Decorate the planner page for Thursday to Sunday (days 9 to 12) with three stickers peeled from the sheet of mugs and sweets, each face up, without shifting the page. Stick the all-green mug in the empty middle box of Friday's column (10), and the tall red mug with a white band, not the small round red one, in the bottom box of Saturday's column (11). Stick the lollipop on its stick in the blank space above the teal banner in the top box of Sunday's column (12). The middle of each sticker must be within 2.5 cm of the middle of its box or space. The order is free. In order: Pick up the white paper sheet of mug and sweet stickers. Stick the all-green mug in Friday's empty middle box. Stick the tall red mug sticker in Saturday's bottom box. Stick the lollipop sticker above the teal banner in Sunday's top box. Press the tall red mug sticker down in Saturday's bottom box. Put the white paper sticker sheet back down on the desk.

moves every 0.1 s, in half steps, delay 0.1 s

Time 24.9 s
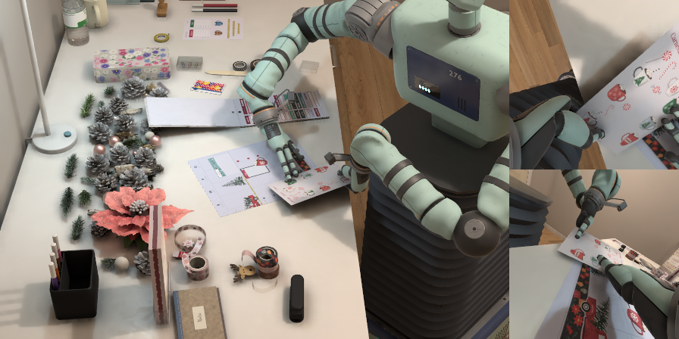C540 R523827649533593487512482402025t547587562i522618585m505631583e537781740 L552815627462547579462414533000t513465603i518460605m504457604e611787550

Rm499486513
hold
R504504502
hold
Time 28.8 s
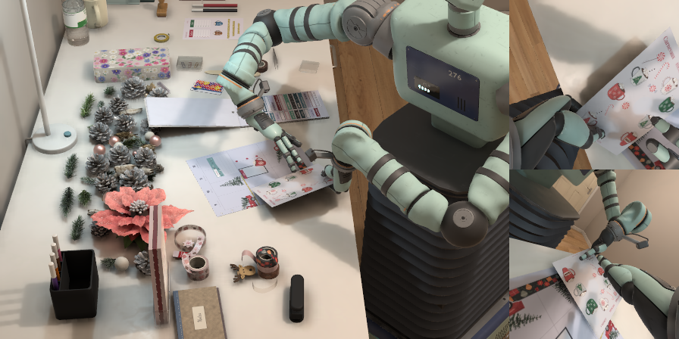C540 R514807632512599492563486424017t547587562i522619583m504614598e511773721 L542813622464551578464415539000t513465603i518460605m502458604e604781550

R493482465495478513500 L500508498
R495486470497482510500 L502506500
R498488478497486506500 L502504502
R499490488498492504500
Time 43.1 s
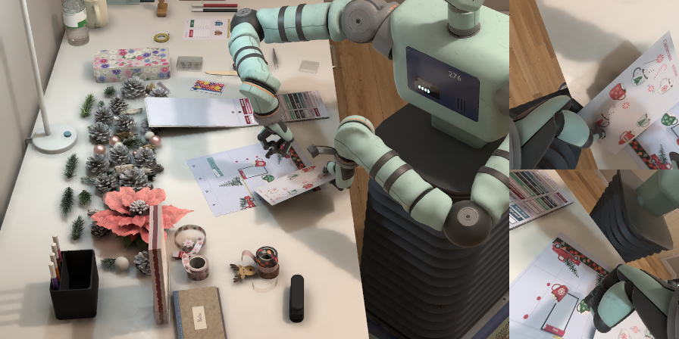C540 R510809637463593495592538508000t518537568i515538604m505537563e499763706 L543807618464551578464415539000t514466604i518460605m504459603e605778547

R509490509496500496500i500501500 L495488509499502508500
R516482517489500491500i500501500 L488484517501504514500
R522476522485498489500i499503501e518496542 L479486528501504514500
R528472523483498488500 L469492537499504512500
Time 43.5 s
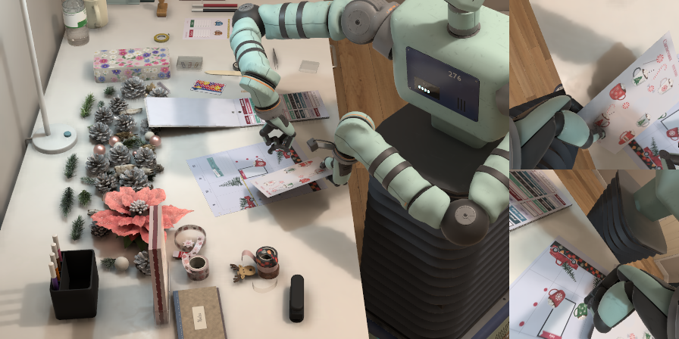C540 R513806640468594488594533506000t518537568i515538604m505537563e501762712 L540804622462548579472413540000t514466604i518460605m504459603e602777549

R534470519481498486500i500501501 L468500541499502510500
R537474511483498486500i500501500 L470510539501502510500
R536492499485498487500i500501500 L480524526e486504519
R531510491489498491500 L491536511500500504500e495498507
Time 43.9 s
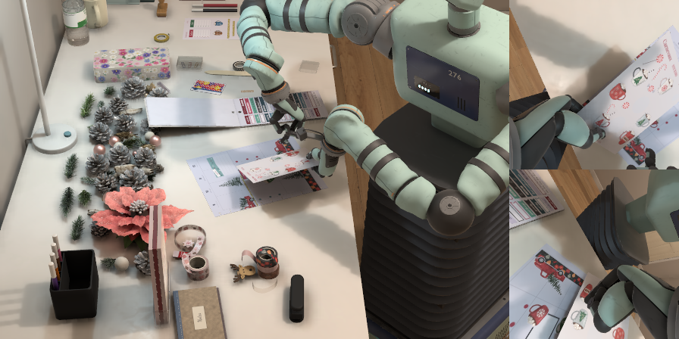C540 R521802642477594475597524503000t518537568i515539604m505537563e506762720 L533807630461546580478411540000t514466604i518460605m504459603e597777555

R521526488493498495500i500499500 L498536502e500498500
R513534487 L502530500e502504500
R509534489i500499500 L504522500
R505526491i500501500 L502512500
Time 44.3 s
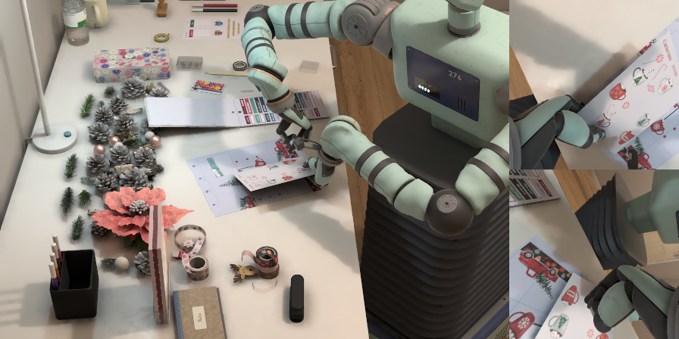C540 R524808639480594472598522503000t518537568i515539604m505537563e507768719 L533814631460546580479411540000t514466604i518460605m504459603e597778555

R504516496 L502504500t506466479m501511493
R504510498
R504504498
Ri500501501
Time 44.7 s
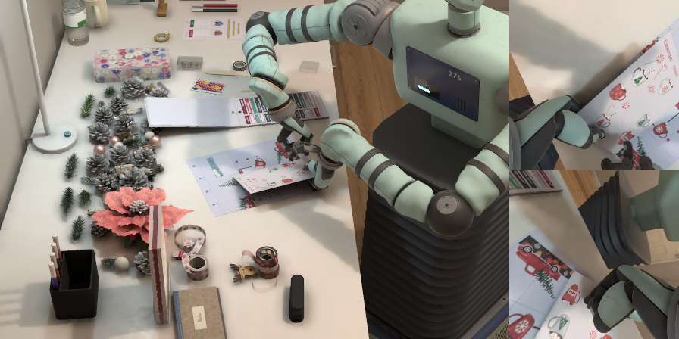C540 R524812638480594472598522503000t518537568i515538604m505537563e508772718 L532815630460546580478411540000t513466603i518460605m503459603e598779555

hold
hold
R502500500i499501500
R504504498
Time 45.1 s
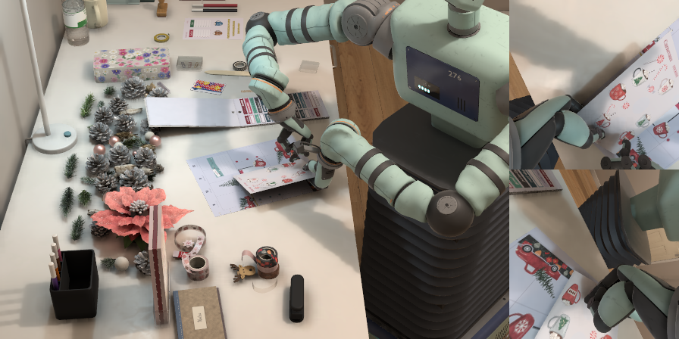C540 R524812638480594472598522503000t518537568i515539604m505537563e508773718 L532815630460546580478411540000t513466603i518460605m503459603e598779555

R504506498
R504506498
R504506498
R504504498
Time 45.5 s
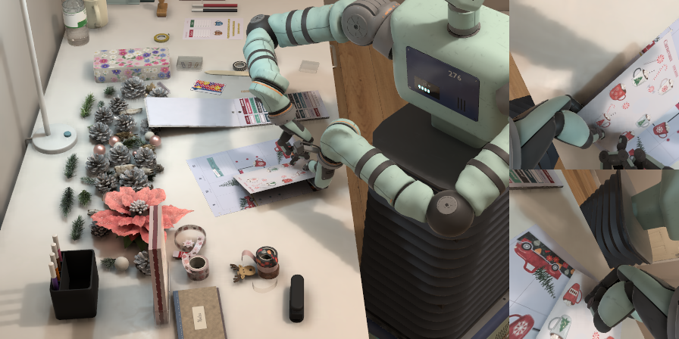C540 R525814637480594472598522503000t518537568i515540604m505537563e509774717 L532815630460546580478411540000t513466603i518460605m503459603e598779555

hold
R502500500
R502500498
R504500498
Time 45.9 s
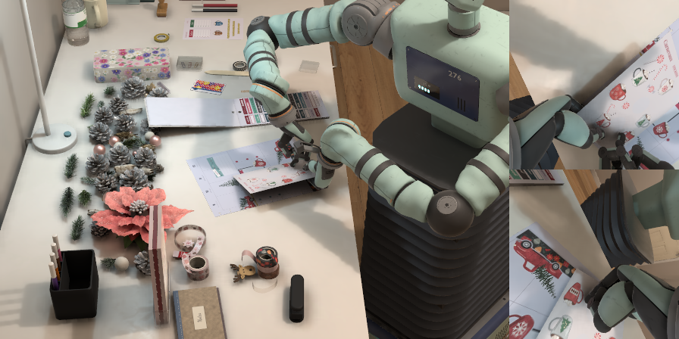C540 R525815637480594472598522503000t518537568i515540604m505537563e509775717 L532815630460546580478411540000t513466603i518460605m503459603e598779555

R504500500i500502501
R502500500
R502500500i500502501
R502502502i500501500
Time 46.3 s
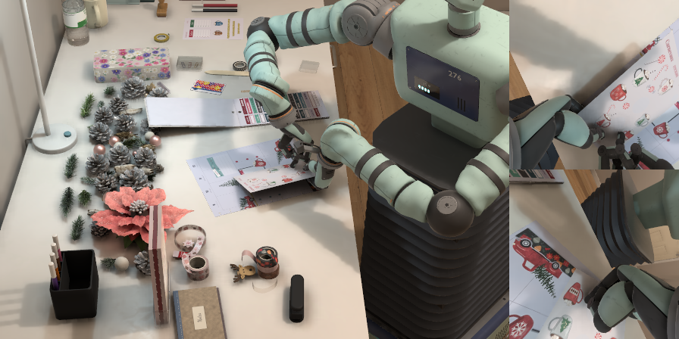C540 R525816637480594472598522503000t518537568i515539604m505537563e509775717 L532815630460546580478411540000t513466603i518460605m503458603e598779555

R500502504
R499502506
R499502506i499503501
R501502506i499504502
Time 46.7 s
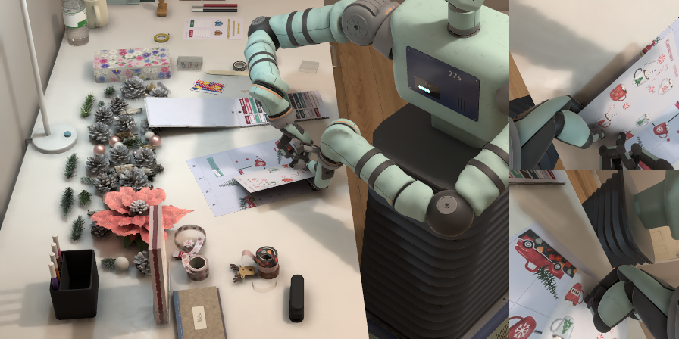C540 R524816637480594472598522503000t518537568i515538604m505537563e510775718 L532815630460546580478411540000t513466603i518460605m503458603e598779555

R501502506
R499502506i499504501
R499504508 Li496528481m501511494
R499504508
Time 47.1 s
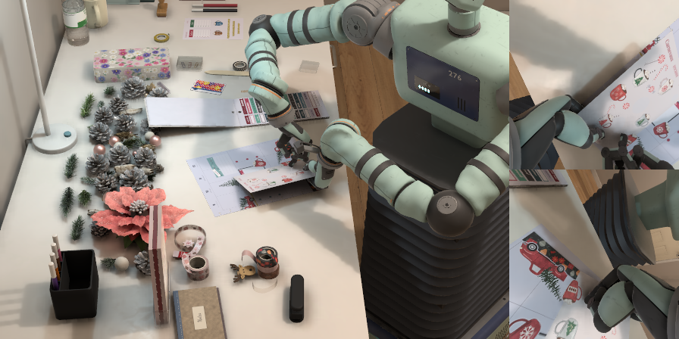C540 R524817639480594472598522503000t518537568i515538603m505537563e511775719 L532815630460546580478411540000t513466603i518460605m503458604e598779555

R499502506i499506502
Ri498507502
Ri499504501
Ri498507502
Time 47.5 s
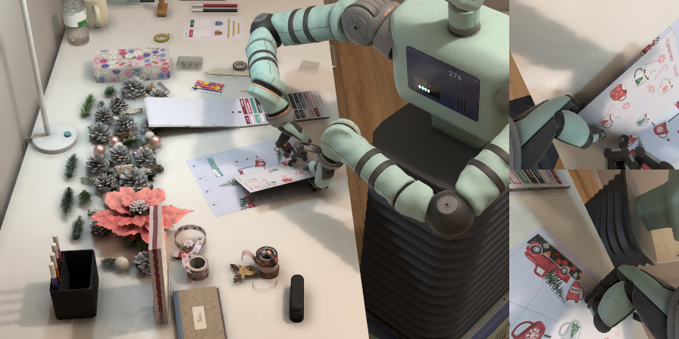C540 R524817640480594472598522503000t518537568i515539603m505537563e511775720 L532815630460546580478411540000t513466603i518460605m504458604e598779555

Ri499503501
Ri499502501
Ri500501501
Ri500500501
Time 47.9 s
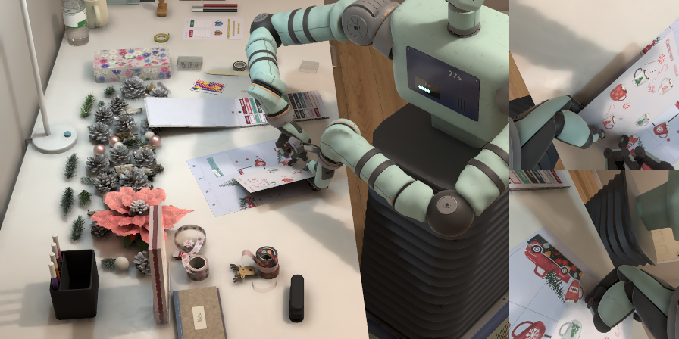C540 R524817640480594472598522503000t518537568i515539603m505537563e511775720 L532815630460546580478411540000t513466603i518460605m504458604e598779555

Ri500499500
hold
Ri500499499
hold
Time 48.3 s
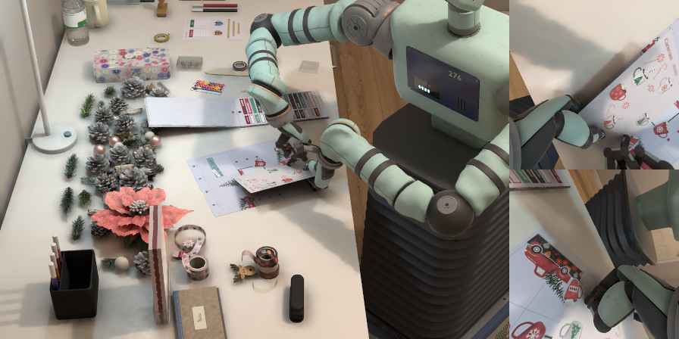C540 R524818640480594472598522503000t518537568i515537603m505537563e511775720 L532815630460546580478411540000t513466604i518460605m504459604e598779555

R502500504
R501502506
R501504508
R501504508
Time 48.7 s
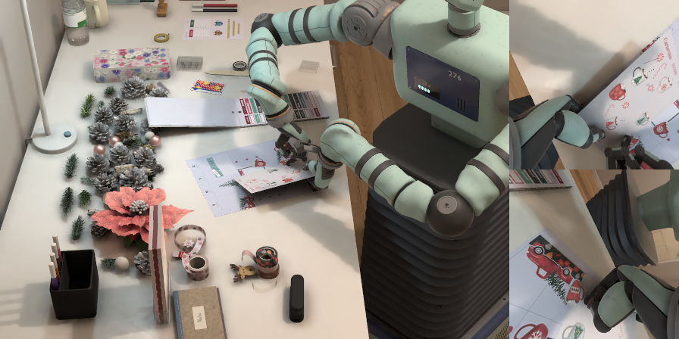C540 R523818641480594472598522503000t518537568i515535602m505537563e512775721 L532815630460546580478411540000t513466604i518460605m504459604e598779555

R499506508i500499500
R499506510
R499506510i500499500
R499506508i500501500
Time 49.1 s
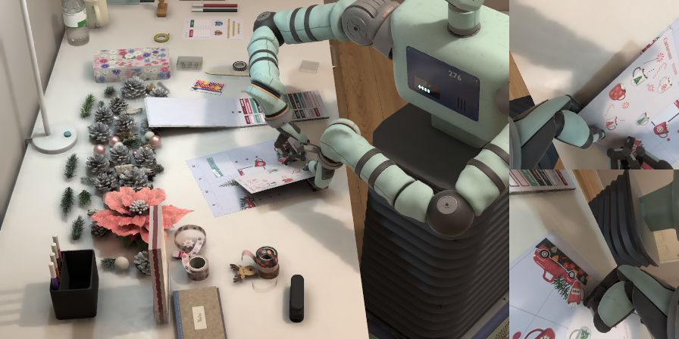C540 R523820643480594472598522503000t518537568i516532601m505537563e513775723 L532815630460546580478411540000t513466604i518460605m504459604e598779555

R501504508
R501504508
R501504508i499503502
R501504506
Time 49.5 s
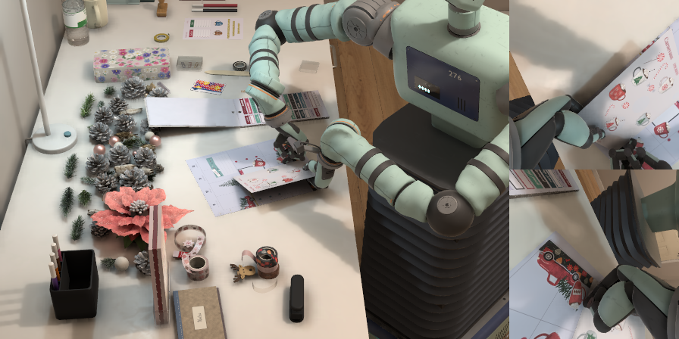C540 R522821645480594472598522503000t518537568i517530599m505537563e515775725 L533815630460546580478411540000t513466604i518460605m505458604e598779555

Ri499505503
hold
hold
R494492505i499506503
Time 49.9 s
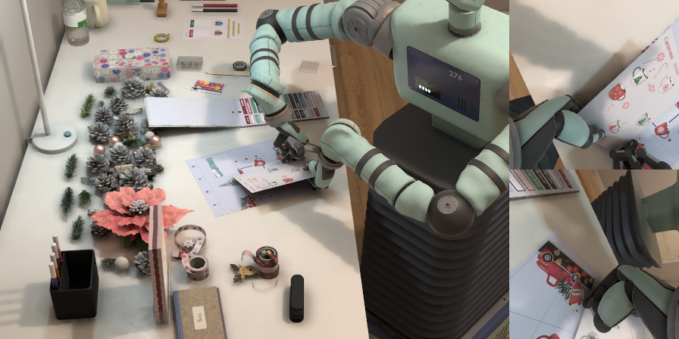C540 R523821645480594472597522503000t518537568i517529599m505537563e515775725 L533815630460546580478411540000t513466604i518460605m505458604e598779555

R489482507i499507503
R494476505504502502500i499505502
R500474502511504505500i499505503
R503478506515506509500
